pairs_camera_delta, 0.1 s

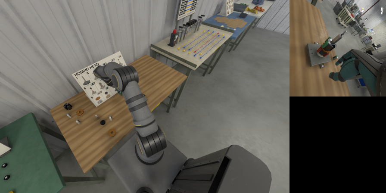R -164 -22 790, 0 64 77, 98 15 -12, 17, tips 13 19 105, 13 60 106, 5 37 62. Base. Camera 761, 0 -61 -80

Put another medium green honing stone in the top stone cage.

position x=-30 y=-20 z=+67 rotation rx=+10.5 ry=-6.0 rz=-8.7 grip=-1 thumb thumb_x=-1 thumb_y=+0 thumb_z=+0 index index_x=+0 index_y=+0 index_z=+0 middle middle_x=+0 middle_y=+0 middle_z=+0 | base forward=+0 left=+0 turn_left=+0.0
